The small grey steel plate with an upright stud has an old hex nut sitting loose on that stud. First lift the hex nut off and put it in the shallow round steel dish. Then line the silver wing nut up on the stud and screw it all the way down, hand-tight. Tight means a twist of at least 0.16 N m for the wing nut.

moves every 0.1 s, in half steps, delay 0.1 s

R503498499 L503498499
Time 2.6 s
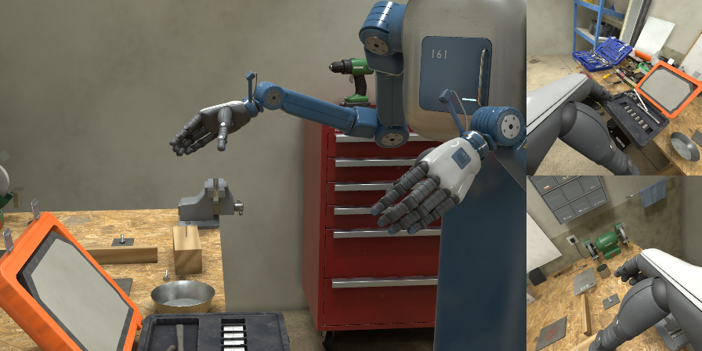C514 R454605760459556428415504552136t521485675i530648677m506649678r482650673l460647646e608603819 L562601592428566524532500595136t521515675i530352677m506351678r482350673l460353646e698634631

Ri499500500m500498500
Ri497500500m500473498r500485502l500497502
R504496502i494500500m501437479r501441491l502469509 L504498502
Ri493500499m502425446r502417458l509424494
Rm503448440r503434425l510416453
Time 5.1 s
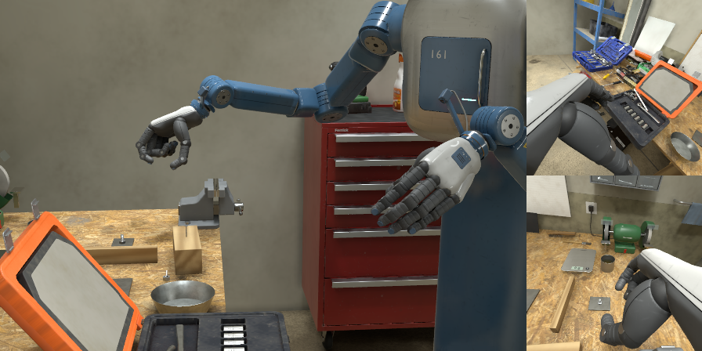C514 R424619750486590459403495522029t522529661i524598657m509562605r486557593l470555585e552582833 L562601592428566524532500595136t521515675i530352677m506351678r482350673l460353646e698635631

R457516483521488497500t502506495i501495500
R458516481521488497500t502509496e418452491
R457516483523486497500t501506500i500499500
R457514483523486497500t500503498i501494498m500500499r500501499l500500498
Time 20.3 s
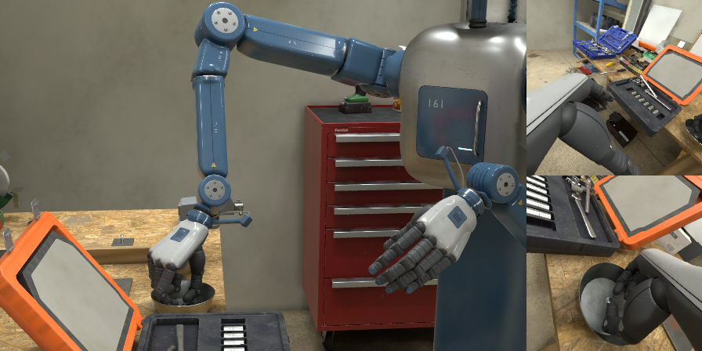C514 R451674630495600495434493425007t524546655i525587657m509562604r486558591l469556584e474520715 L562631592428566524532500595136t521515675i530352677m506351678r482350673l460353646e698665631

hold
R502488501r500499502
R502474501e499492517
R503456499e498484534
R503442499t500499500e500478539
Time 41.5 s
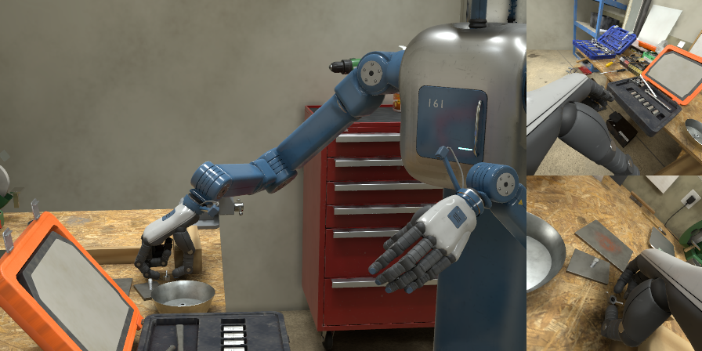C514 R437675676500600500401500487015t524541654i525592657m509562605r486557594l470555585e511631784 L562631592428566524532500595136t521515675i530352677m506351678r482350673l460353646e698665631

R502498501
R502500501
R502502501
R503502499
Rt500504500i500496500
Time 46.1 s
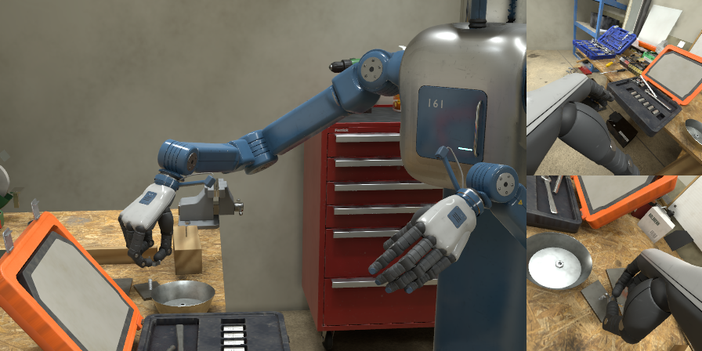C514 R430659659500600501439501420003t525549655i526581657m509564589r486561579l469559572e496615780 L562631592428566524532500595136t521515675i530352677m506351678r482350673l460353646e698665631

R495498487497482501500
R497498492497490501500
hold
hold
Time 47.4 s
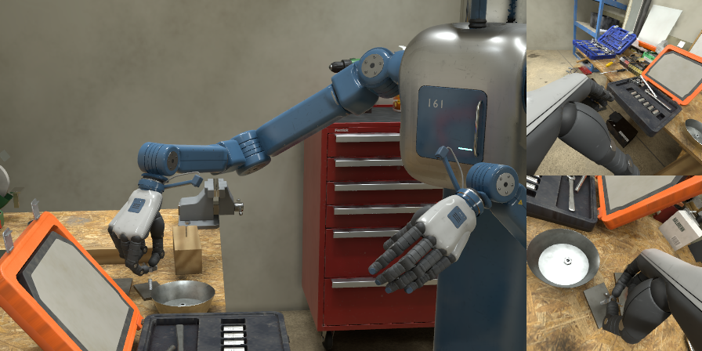C514 R429662656509599515452517414003t525549655i526581657m509564589r486561579l469559572e490614769 L562631592428566524532500595136t521515675i530352677m506351678r482350673l460353646e698665631

R502504496514498493500
R503510497509500495500
R503512499
R502510501502500501500
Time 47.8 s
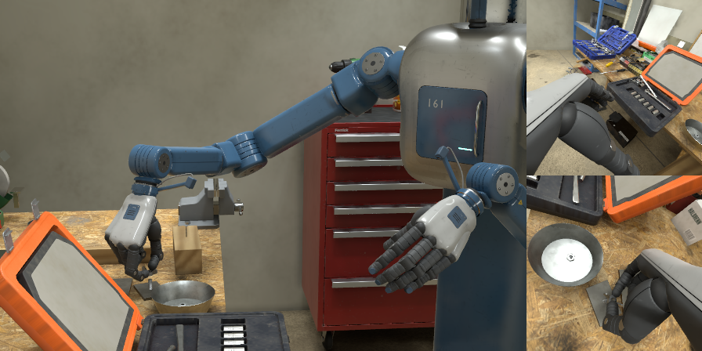C514 R429664656513597522453525415003t525549655i526581657m509564589r486561579l469559572e489613763 L562631592428566524532500595136t521515675i530352677m506351678r482350673l460353646e698665631

hold
hold
hold
hold
R504498500
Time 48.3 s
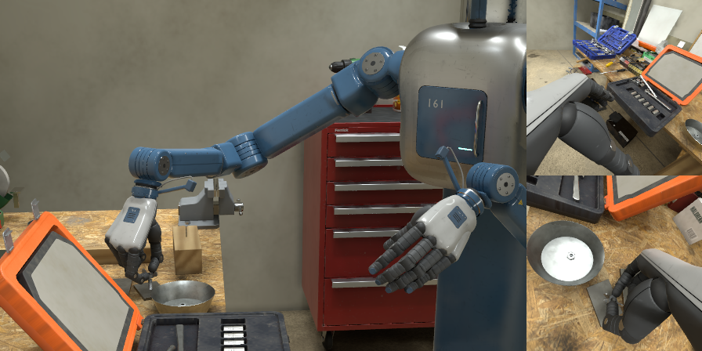C514 R429665656512597522453525415003t525549655i526581657m509564589r486561579l469559572e489614763 L562631592428566524532500595136t521515675i530352677m506351678r482350673l460353646e698665631

R504500500t500505498
R504500500
R502502501
R502502501
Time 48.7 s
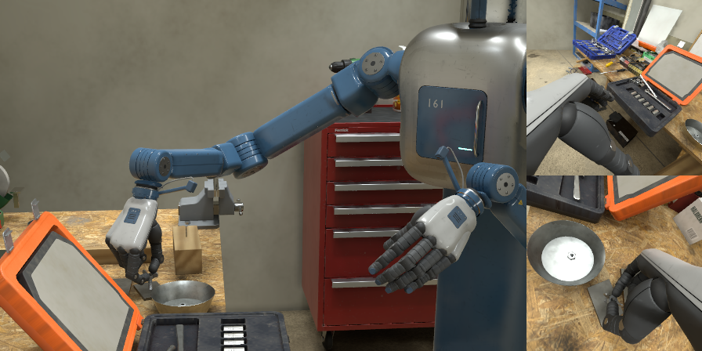C514 R429666656512597522453525415003t525549655i526581657m509564589r486561579l469559572e489614763 L562631592428566524532500595136t521515675i530352677m506351678r482350673l460353646e698665631

R503502499
R503500499
R502496501
hold
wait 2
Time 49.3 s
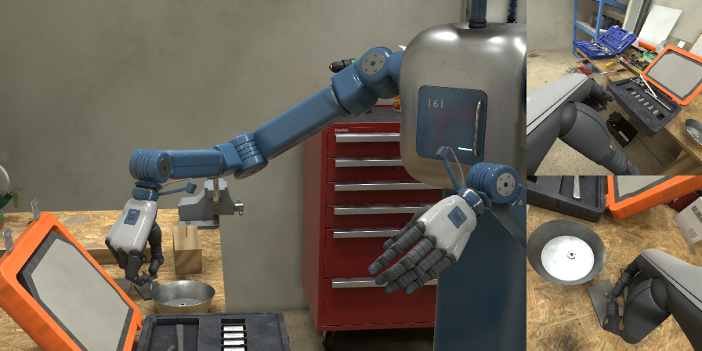C514 R429667656512597522453525415003t525549655i526581657m509564589r486561579l469559572e489614763 L562631592428566524532500595136t521515675i530352677m506351678r482350673l460353646e698665631

hold
R503496499
R503496499500502500500t500507497i501494497m500499501r500500501l500500501
R502496501500516500500t500513494i502488494m500499502r500499502l501499502
R503496503500530500500t502520490i504482490
R503498503500538500500i504481489m500501500r499500500
R504498502502538501500t502521489i500480489m500500499r499501499l500501499
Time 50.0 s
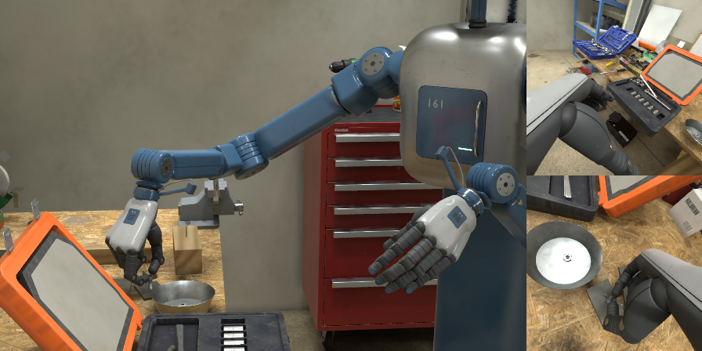C514 R429667656515597520444525421001t525549655i529581657m509563591r486560581l469559573e490615764 L562631592428566524532500595136t521515675i530352677m506351678r482350673l460353646e698665631

R504498502502538501500i497481489r500501498
R501498503502540501500t504521489m500500499
R503500503502540501500
R504500502502538501500
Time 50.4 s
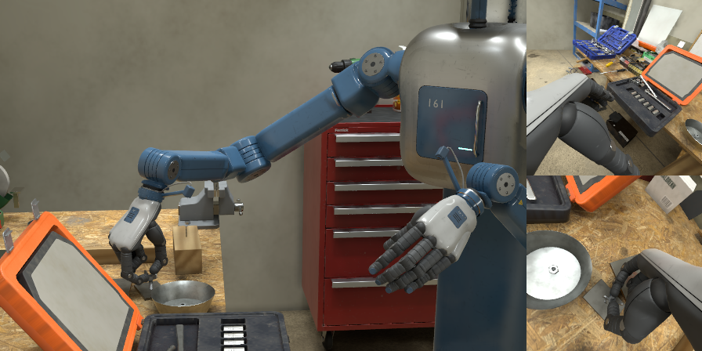C514 R429666656521597514421525444001t523549655i530580657m509564590r486561580l469560572e492618763 L562631592428566524532500595136t521515675i530352677m506351678r482350673l460353646e698665631

R504500502502538501500
R504500502502536501500t503517492i499484491
R504500502502522501500t501506498i499495498
Rt500499500i500501500
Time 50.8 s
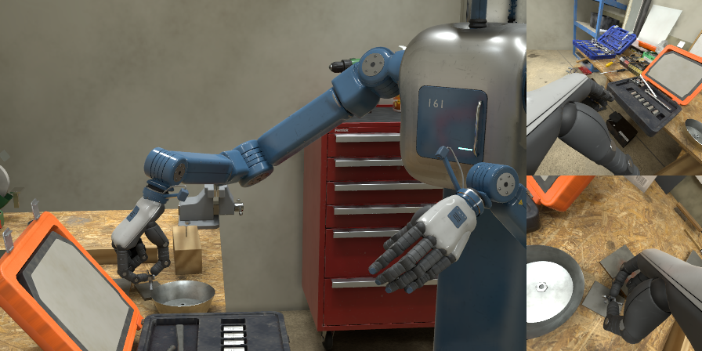C514 R429666656523597508409525467001t523549655i530580657m509564590r486561580l469560572e493621761 L562631592428566524532500595136t521515675i530352677m506351678r482350673l460353646e698665631

hold
Rt500499500
Rt500498500i500502500
Rt500496500i500504500
Rt501492501i499508500m500499505r500499502l501498503
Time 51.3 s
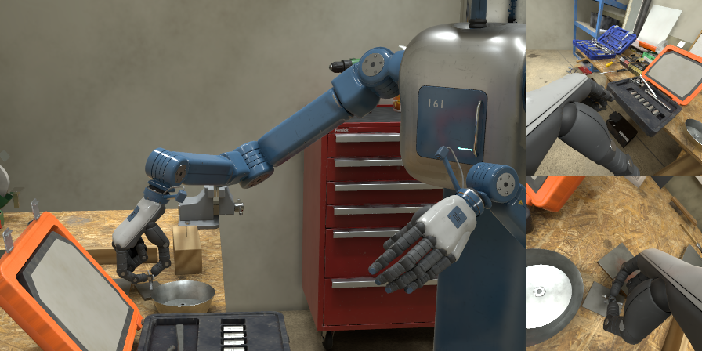C514 R429667656524597508409525468003t523548655i530581657m509564590r486561580l469560572e493621761 L562631592428566524532500595136t521515675i530352677m506351678r482350673l460353646e698665631

R503496499500500500500t501493500i498509500m500499508r500495505l500498503
Rt501497500i497506500m500500508r500497508l501497508
Rt500501499i497502499m500500508r500499505l500499505
Ri497500499m500499507r500500503l501499503
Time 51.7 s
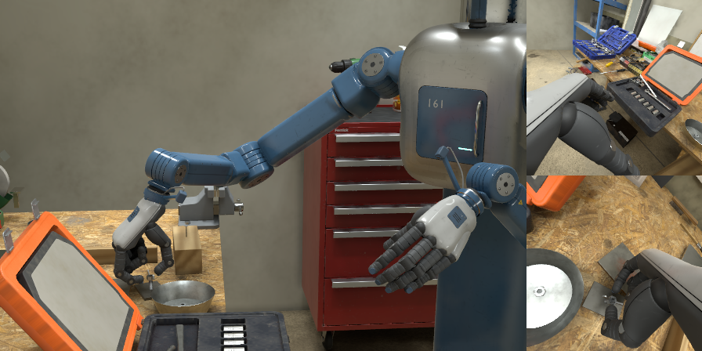C514 R429667656524597508409525468015t524541655i528591657m509563598r486557587l469556579e493621761 L562631592428566524532500595136t521515675i530352677m506351678r482350673l460353646e698665631

Rm500499505r500500503l501500502
Ri498500500m500499503l501500502
Rr500500503l500500502
Rr500500503l500500503
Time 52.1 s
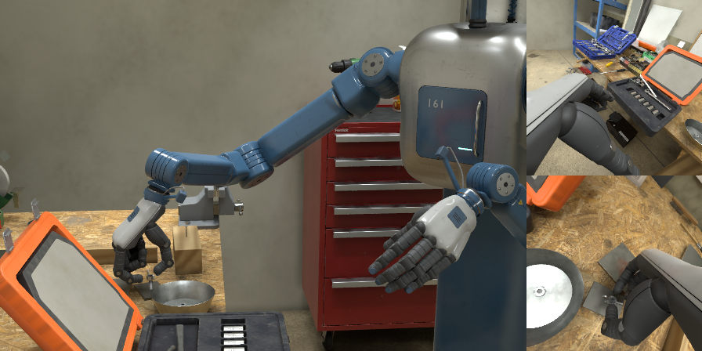C514 R429667656524597508409525468013t524542655i525591656m509562605r486557590l470556581e493621761 L562631592428566524532500595136t521515675i530352677m506351678r482350673l460353646e698665631

Rr500500503
R502494501
R502476501l501499501
R502454501
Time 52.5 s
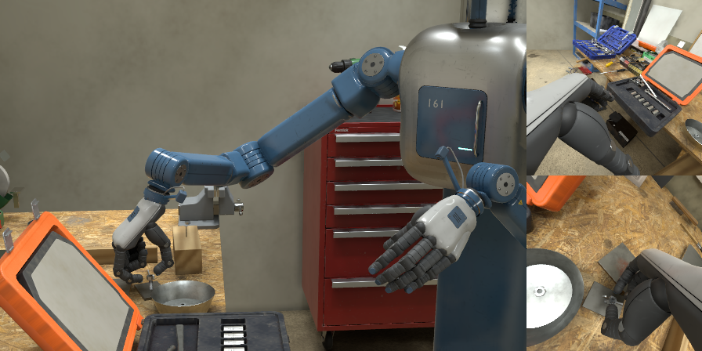C514 R429667656524597508409525468013t524542655i524591656m509561605r486557593l469556584e493621761 L562631592428566524532500595136t521515675i530352677m506351678r482350673l460353646e698665631

R499442506494500499500
R497444516487500499500
R496458524477500498500
R494474528468500499500
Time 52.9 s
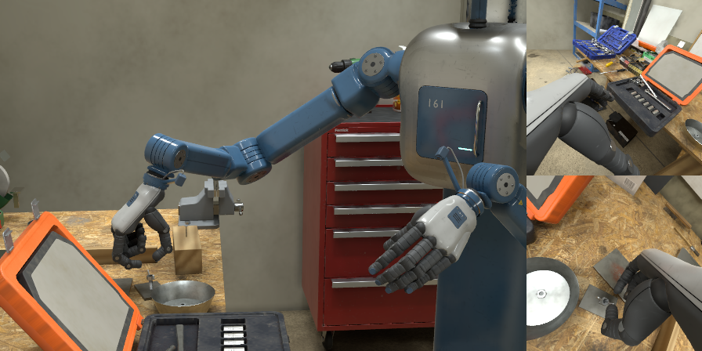C514 R429657658524597504409524467013t524542655i524591656m509561605r486557593l470555585e492618764 L562631592428566524532500595136t521515675i530352677m506351678r482350673l460353646e698665631

R493486530463500499500
R490488531461500498500
R490488531463500499500
R490488531462500500500
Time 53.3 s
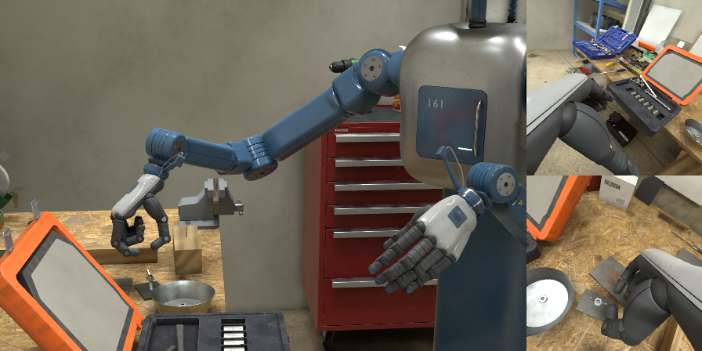C514 R427652663524594477409514461013t524542655i524591656m509561605r486557593l470555585e500620782 L562631592428566524532500595136t521515675i530352677m506351678r482350673l460353646e698665631

R494490528465502499500
R495492526470502499500
R495494520478500499500
R497496512485500500500
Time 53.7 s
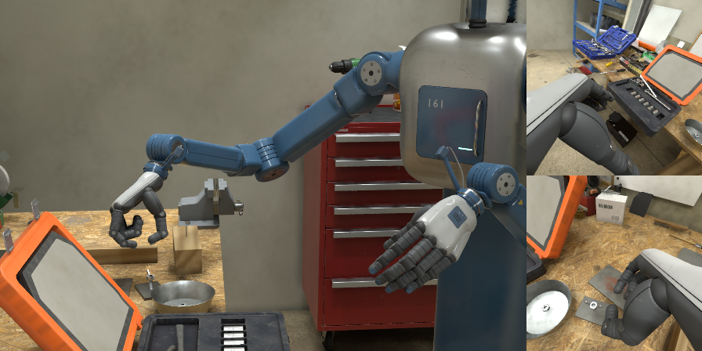C514 R425650668524586456409504459013t524542655i524591656m509561605r486557593l470555585e509624790 L562631592428566524532500595136t521515675i530352677m506351678r482350673l460353646e698665631

R500496504
hold
hold
Rt500499502i499502503
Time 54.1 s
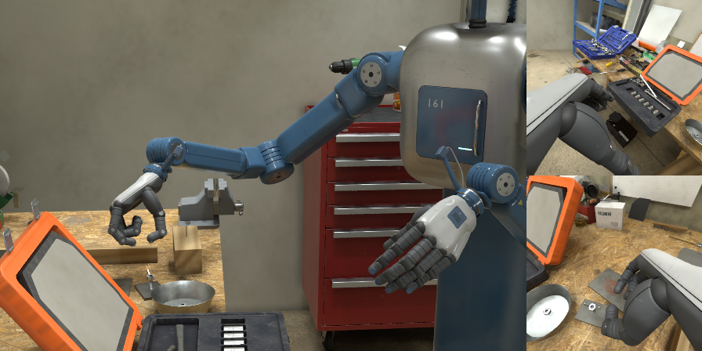C514 R424650668524584452409503458013t524542655i524591656m509561605r486557593l470555585e511625791 L562631592428566524532500595136t521515675i530352677m506351678r482350673l460353646e698665631

Rt500490512i497513514
R502496501t500473521i496534521
Rt501456518i496546514
Rt500458508i501537504
Rt497471499
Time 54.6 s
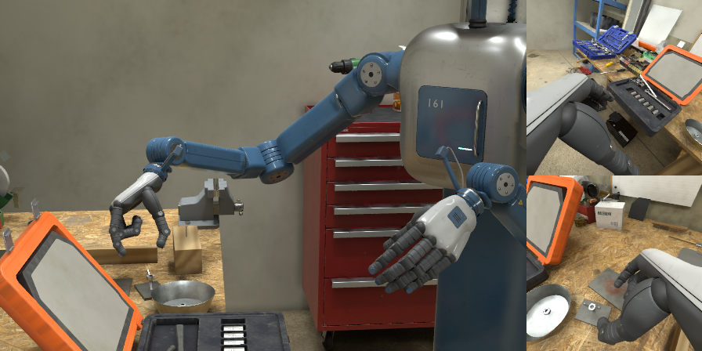C514 R424650669525584452409503458061t524513676i520628678m509561605r486557593l470555585e510625791 L562631592428566524532500595136t521515675i530352677m506351678r482350673l460353646e698665631

Ri502507499
hold
hold
Lt507496501i500496499m500499500
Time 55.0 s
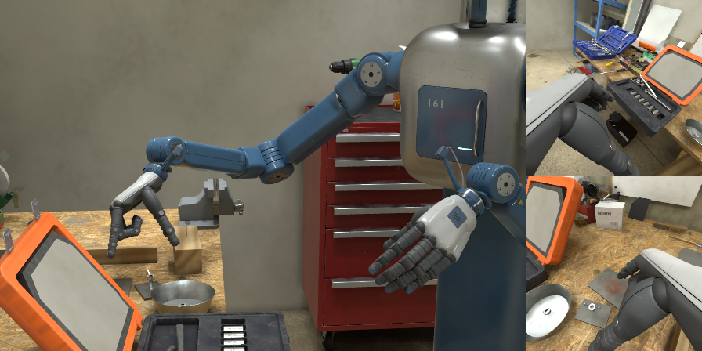C514 R424650668525584452409503458099t522484675i522647677m509561605r486557593l470555585e510625791 L562631592428566524532500595136t521515675i530352677m506351678r482350673l460353646e698665631

Lt548467502i502482492m500488499r500496499
Lt580425484i505461478m500468493r498481494l496494496
Lt571389455i507454467m500449479r496464483l492490493
Lt516381435i506465470m501456477r494457473l487480484
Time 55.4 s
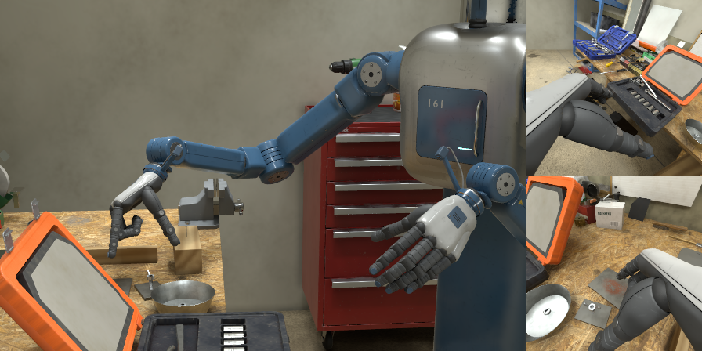C514 R424650668525584452409503458098t522484675i522646677m509561605r486557593l470555585e510625791 L562631592428566524532500595116t593461668i533323663m506325674r481336668l458351645e698665631

Lt479416450m501469478r495469477l487477479
Lt471458475m500485487r497482483l492485485
Lt484489497i501500500m500496495l497494493
Lt492503508i502504504m500535524r500511510l499500499
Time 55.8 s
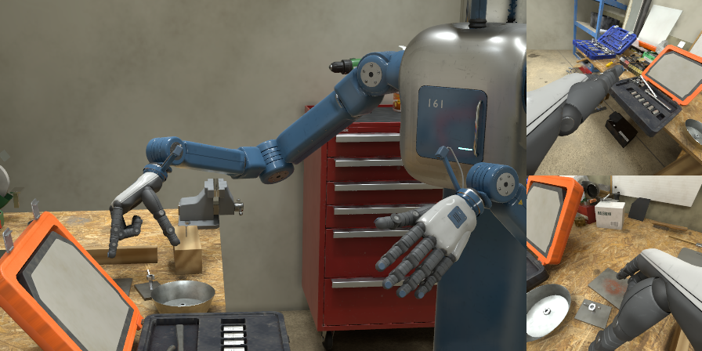C514 R424650668525584452409503458098t522484675i522646677m509561605r486557593l470555585e510625791 L562631592428566524532500595042t586356607i538301644m506284647r475295640l445332629e698665631

Lt490515518i503522518m500615525r504578534l503531518
Lt480523521i504526519m501648467r509638499l515590510
Lt468525516i502529517m502605415r510624435l522609462
Lt475517509i501516507r508562419l515570430
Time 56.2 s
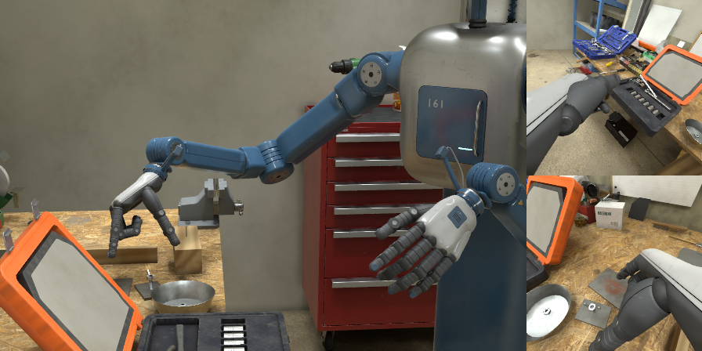C514 R424650668525584452409503458098t522484675i522646677m509561605r486557593l470555585e510625791 L562631592429566524532500595000t566375630i541332668m507431644r481417657l457405647e698665631

Lt488509502i500507502l509517447
Li500499498m500499493r500500487l504500482
Lt500502500i500495497r500499492l502499493
R502498501t500503501i500496501 L491500505498504499500t500502499i501494497
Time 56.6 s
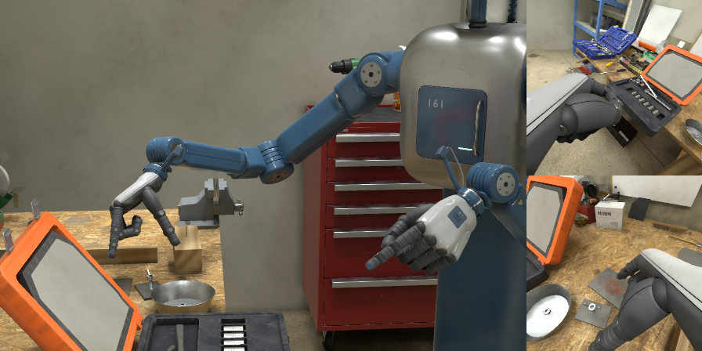C514 R424650669525584452409503458098t522484675i522646677m509561605r486557593l470555585e510625791 L562631592428566524532500595000t547388635i540349676m508443591r486448589l469448582e698665631

R503502499t500507502i500492501 L472500514493510497500t499501499r500500497l500500498
R503504499t500510501i500491500 L449500525490516493500r500499499l500500499
R503504499t500511501i500494499 L430502532484522491500
R503506499t500510500i500495498 L416502539483526490500
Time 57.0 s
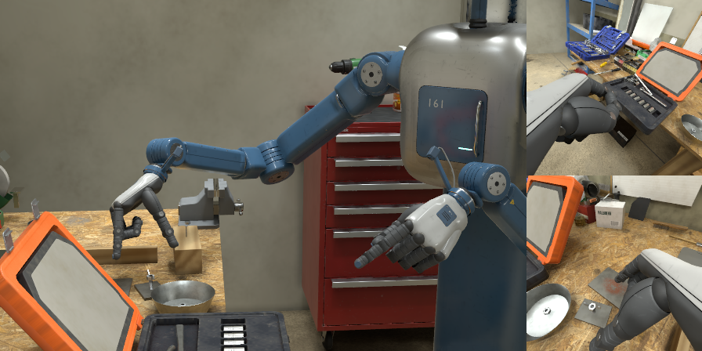C514 R424651668525584452409503458083t522494677i522634680m509561605r486557593l470555585e511626790 L554632596433570526540504592000t546389634i540349676m508443591r486447584l469447577e689664625

R505508498t499510500i499494499 L410502543481530489500
R505508498t499510500i499492500 L408502544481530489500e409480439
R504504500t500510500i500491500 L408502544481530489500
R503504499t500509500i500490500 L408500544481530489500
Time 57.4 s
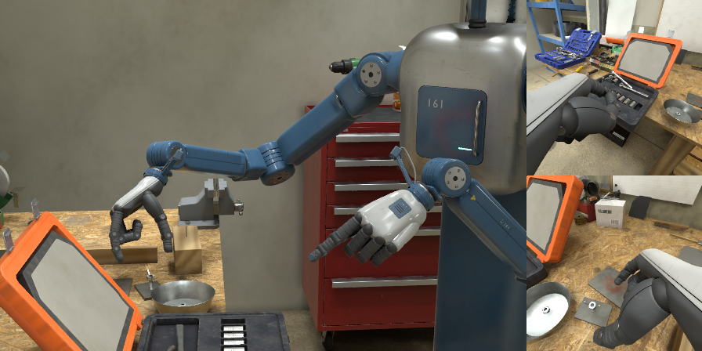C514 R424653668525584452409503458065t521507677i521625678m509561605r486557593l470555585e511627790 L535633605446579528559512580000t546389634i540349676m508443591r486446583l469447577e670660613

R503502499t500509500i500490500 L409500546481530489500
R503506499t500509500i500490500 L407502545481530489500
R505508498t500509500i500490500 L407502545483530490500
R505508498t500509500i500490500 L407502545482530492500
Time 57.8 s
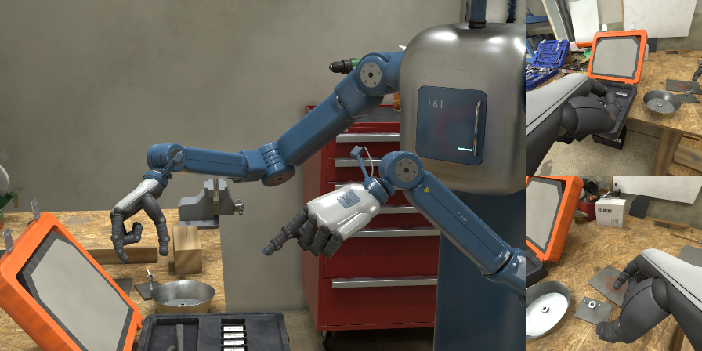C514 R424654668524584452409503458049t521517677i521613678m509561605r486557593l470555585e512627790 L518635614459587528575515565000t546389634i540349676m508443591r486446583l469447577e654655606

R505504498t500509500i500489500 L409504545480530491500
R503502499t500510500i500489500 L411504545480530491500e406448479
R503504499t500510500i500494500 L411504545482530492500e405444486
R503504499t500501499 L412506544482528492500e408444495
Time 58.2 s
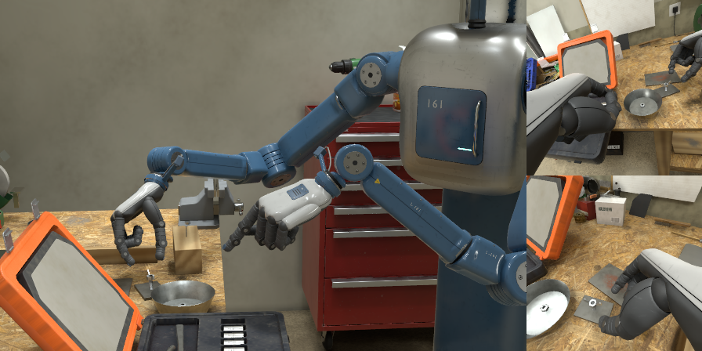C514 R424656667524584452409503458028t521530677i521598678m509561605r486557593l470555585e512628789 L496637624475594522590515541000t546389634i540349676m508443591r486446583l469447577e629642601

R505506498t501508498i501489498m500500499r500500499l500501499 L417506543482526492500e412434486
R505506498t500503500i500498500m499500500r500500501l500501500 L419506542484526493500e416412462
R504506500t500503500r500500501 L420508541484528493500e418392449
R503504499t500501500i500499500 L421514539484528493500e416380457
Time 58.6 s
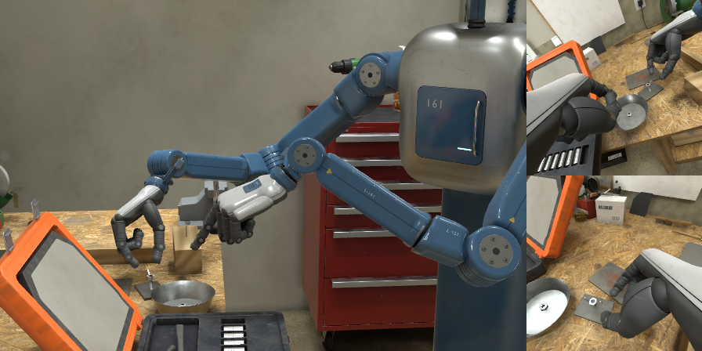C514 R425658667525584452409503458018t522537676i522591677m509561605r486557593l470556584e513628789 L480640632486598514597511522000t546389634i540349676m508443591r486446583l469447577e615630597

R503502499t500501500i500501500l500499500 L424526538484526493500e417380475
R503502499 L430538534485522493500e424392494
R503506499i499502500 L440548530490516498500e439418509
R503508499 L452550522496512500500e454442519
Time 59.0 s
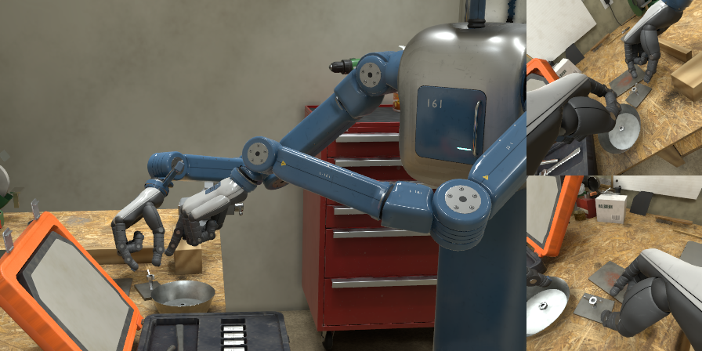C514 R425660667525584452409503458019t522537676i522594678m508562605r486557594l470555585e513629789 L462648641497600502600503500000t546389634i540349676m508443591r486446583l469447577e593600592

R504506500 L469544515e468460516
R504504500i500501500 L483528508500502504500e481474509
R504504500 L496512505500502504500e491490505
R503504499
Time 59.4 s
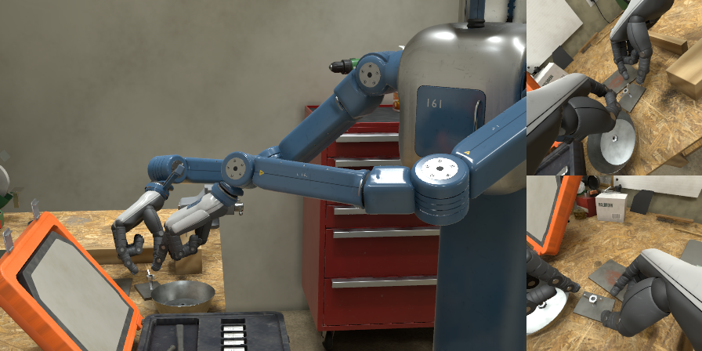C514 R425662666525584452409503458019t522537676i522594678m508562605r486557594l469555585e514630789 L456656643498600500600502495000t546389634i540349676m508443591r486446583l469447577e589594594

R503508499
R503510499
R504508502
R504504502
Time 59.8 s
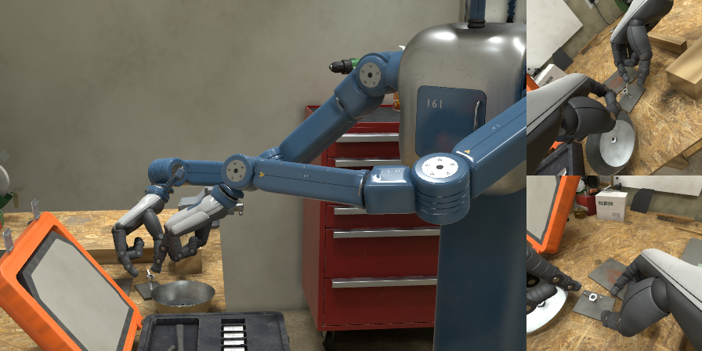C514 R425664666525584452409503458019t522537676i522595678m508562605r486557594l469555585e515631788 L456657644497600500600503495000t546389634i540349676m508443591r486446583l469447577e589594593

R503502499m499500500
R503504499
R503506499
R502508501i501500500
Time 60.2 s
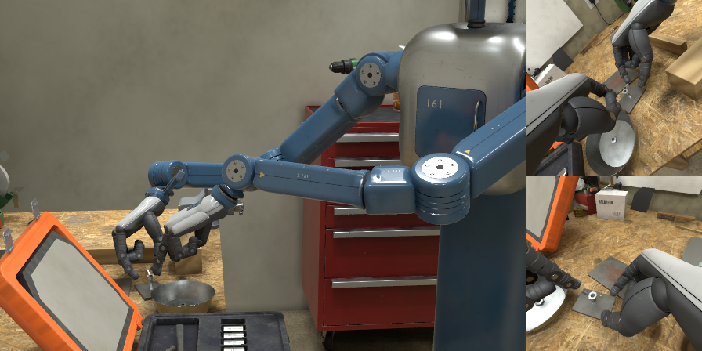C514 R425666666525584452409503458020t522537676i522595678m508562605r486557594l469555585e515631788 L456657644497600500600503495000t546389634i540349676m508443591r486446583l469447577e589594593

R502506501m499500500
R502504501
hold
hold
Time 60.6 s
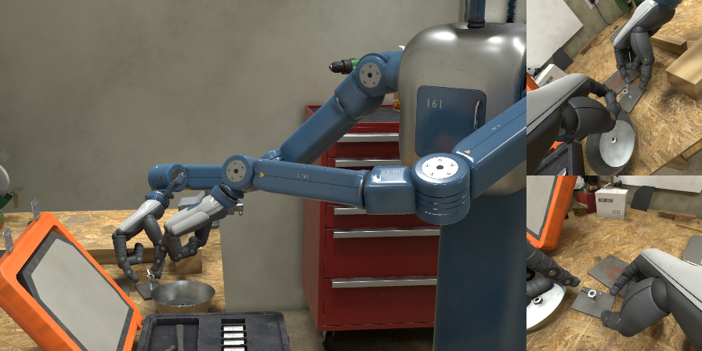C514 R425668666525584452409503458019t522537676i524595678m507562605r486557594l469555585e515632788 L456657644497600500600503495000t546389634i540349676m508443591r486446583l469447577e589594593

Ri500501500
hold
Ri501501500
Rm499500500
L504494500
Ri499500500
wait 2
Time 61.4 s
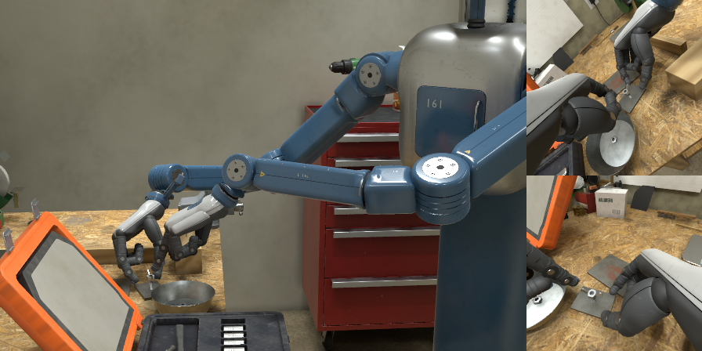C514 R425668666525584452409503458020t522537676i525595678m506562605r486557594l469555585e515632788 L456656643497600500600503495000t546389634i540349676m508443591r486446583l469447577e589594593

R504498502500502500500
R504504502500508500500
R504510500500512500500m499500500
R505510498i501500500
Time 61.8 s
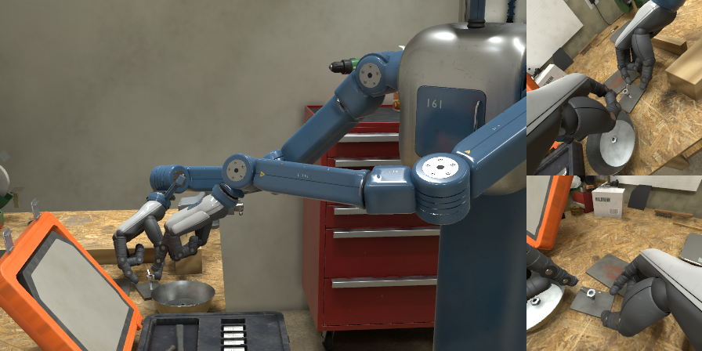C514 R425669666522584450407503463019t522537676i525594678m506562605r486557594l469555585e517633788 L456656644497600500600503495000t546389634i540349676m508443591r486446583l469447577e589594593

R505514498500504500500i500501500
R506516496i499501500
Ri497505501
R508516497i498502501m501500500 L502498501
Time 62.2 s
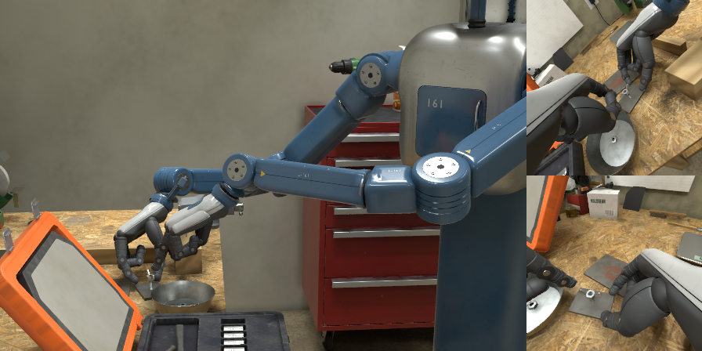C514 R425669666520584449406501465020t521537677i525593677m506562605r486557594l469555585e518634787 L456656644497600500600503495000t546389634i540349676m508443591r486446583l469447577e589594593

Rt501509498i499498499m501500499r500500498l501501499
Rt501518496i500489497m502500496r500500496l501501496
Rt502527493i501480494m501500495r500500496
Rt503530492i501479494m501500495r500500496l501501496 L497498503
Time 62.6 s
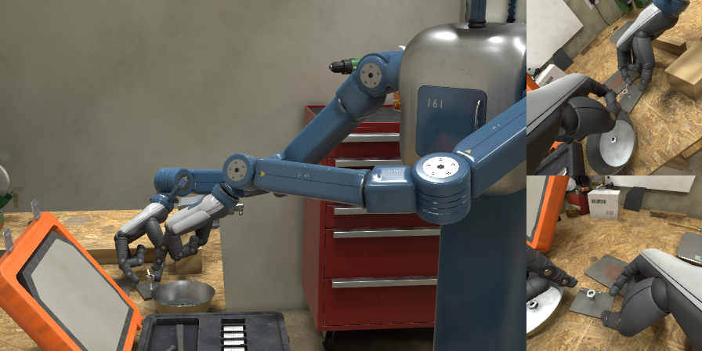C514 R425669666520584449406501465015t521539676i526587675m507562602r486557591l470556582e519634787 L456656644497600500600503495000t546389634i540349676m508443591r486446583l469447577e589594593

R501514498t501521493i500490497m501500496r500500496l501501496 L481500509e475476522
R499512497t499506498i499505502m501500496r500500496 L464502517e462464535
R500512500t498497500i498513504m500500496r500501496l500501497 L456510520e459476552
R500514500t498494502i497517506m501500496r499501496l500501497 L460522521
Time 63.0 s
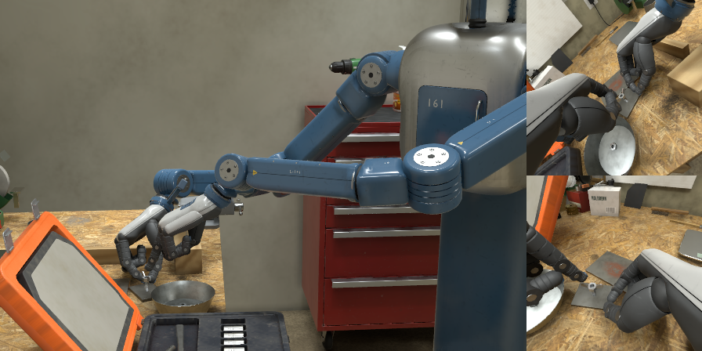C514 R426671666521584450407503465000t525554673i526573671m509562596r486557586l470557577e518634787 L450658647497600500600503495000t546389634i540349676m508443591r486446583l469447577e583589599

R503516499t497491502i496519506m501500496r499501496l500501497 L477530512
Rt497490503i496520507m501501496l500501497 L495530506
R504518500i496517507m500501498r500502499l500500499 L501518512
Rt498494502i496517507m499501502r500502501l500499502 L503506523i500496497
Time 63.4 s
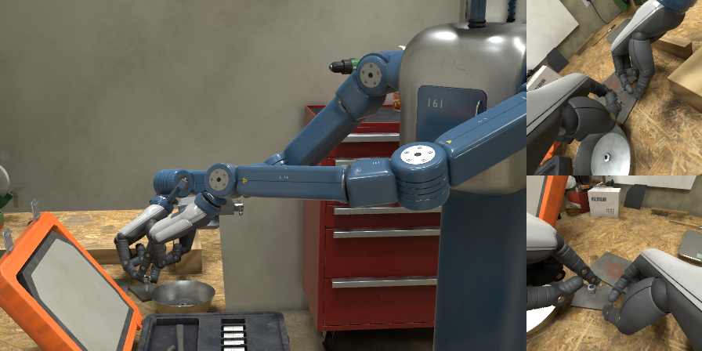C514 R425670666521584449406502465004t522544676i525575671m510563591r486558582l469559574e518635787 L446663649497600501600503495000t546389634i540347675m508443591r486446583l469447577e581591605

Rt499497501i496518507m499499508r500500507l501498507 L505502528i500496497
Rt499495500i495526507m500499508r500498507 L513500530i502495496
Ri495530508r500499504l500499503 L523500528i503495495
Rt500498500i495535508m500500503r500500503l500500502 L520500514i503497495
